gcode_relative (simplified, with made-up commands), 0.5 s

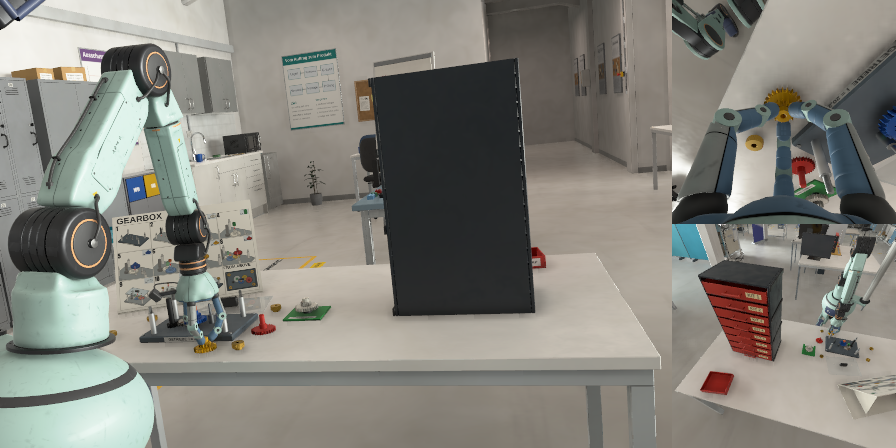R 300 117 31, -1 0 -100, 87 50 0, 14, tips 0 -15 145, 13 7 146, -14 7 145. Base. Camera -524 -1008 472, 75 64 -16, 63 -77 -12

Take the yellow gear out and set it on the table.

G91 G1 X0.0 Y0.0 Z0.0 A0.0 B0.0 C0.0 S22.1
M100 (thumb) 0.0 -9.7 2.4
M100 (index) 11.9 7.1 4.1
M100 (middle) -11.2 6.0 4.2
